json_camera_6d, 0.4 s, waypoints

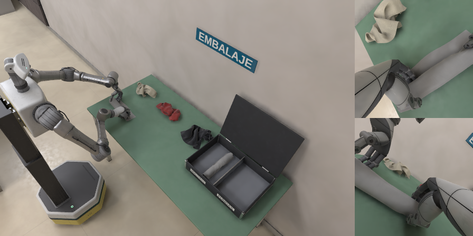R -425 -26 2122, 30 42 86, 72 -69 9, 34, tips 14 23 135, 25 71 136, 6 74 137, -11 67 132. L -539 -149 2219, -48 81 34, -61 -3 -79, 45, tips 14 -20 134, 25 -82 135, 7 -82 135, -11 -81 131. Base. Camera 1603, 2 -67 -75
{"right": {"position": [-0.425, -0.026, 2.122], "rotation": [-0.627, -0.591, 0.507, 0.719, -0.690, 0.086], "gripper": 0.034, "thumb": [0.014, 0.023, 0.135], "index": [0.025, 0.071, 0.136], "middle": [0.006, 0.074, 0.137], "ring": [-0.011, 0.067, 0.132]}, "left": {"position": [-0.539, -0.149, 2.219], "rotation": [0.627, 0.590, -0.508, -0.610, -0.034, -0.792], "gripper": 0.045, "thumb": [0.014, -0.020, 0.134], "index": [0.025, -0.082, 0.135], "middle": [0.007, -0.082, 0.135], "ring": [-0.011, -0.081, 0.131]}, "base": [0.000, 0.000, 0.000]}

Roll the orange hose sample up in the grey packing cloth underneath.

{"right": {"position": [-0.421, -0.028, 2.125], "rotation": [-0.627, -0.590, 0.508, 0.757, -0.616, 0.219], "gripper": 0.019, "thumb": [0.017, 0.050, 0.128], "index": [0.023, 0.057, 0.132], "middle": [0.006, 0.064, 0.134], "ring": [-0.011, 0.063, 0.130]}, "left": {"position": [-0.539, -0.149, 2.217], "rotation": [0.628, 0.592, -0.506, -0.635, 0.013, -0.773], "gripper": 0.055, "thumb": [0.012, -0.015, 0.134], "index": [0.025, -0.087, 0.135], "middle": [0.007, -0.088, 0.135], "ring": [-0.011, -0.088, 0.131]}, "base": [0.000, 0.000, 0.000]}
